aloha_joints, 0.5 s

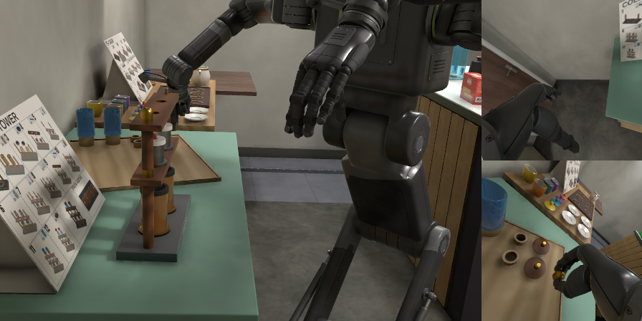R joints 94 115 -130 103 48 -79 136, 67 -670 84, 0 0 -100, -65 -76 0, 13, tips 15 31 124, 25 58 126, 6 60 125, -10 40 60, -21 40 54. L joints 113 49 -109 109 71 -66 66, 510 199 345, 0 0 -100, -100 0 0, 96, tips 15 12 123, 21 -106 124, 4 -106 125, -13 -107 122, -28 -104 102. Torso joints 378. Base. Camera 1140 632 528, -70 -65 -31, -69 72 4
[1.980, 0.852, -1.902, 1.899, 1.231, -1.149, 1.149, 1.00, 0.015, 0.012, 0.123, 0.021, -0.106, 0.124, 0.004, -0.106, 0.125, -0.013, -0.107, 0.122, -0.028, -0.104, 0.102, 1.635, 2.007, -2.275, 1.795, 0.830, -1.373, 2.371, 0.13, 0.015, 0.031, 0.124, 0.025, 0.058, 0.126, 0.006, 0.060, 0.125, -0.010, 0.040, 0.060, -0.021, 0.040, 0.054, 0.378, 0.000, 0.000, 0.000]

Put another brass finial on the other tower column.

[1.981, 0.851, -1.902, 1.899, 1.232, -1.150, 1.149, 1.00, 0.015, 0.012, 0.123, 0.021, -0.106, 0.124, 0.004, -0.106, 0.125, -0.013, -0.107, 0.122, -0.028, -0.104, 0.102, 1.587, 2.035, -1.938, 2.037, 0.818, -1.562, 2.090, 0.00, 0.017, 0.044, 0.120, 0.023, 0.050, 0.123, 0.006, 0.054, 0.122, -0.010, 0.041, 0.057, -0.021, 0.041, 0.052, 0.378, 0.000, 0.000, 0.000]
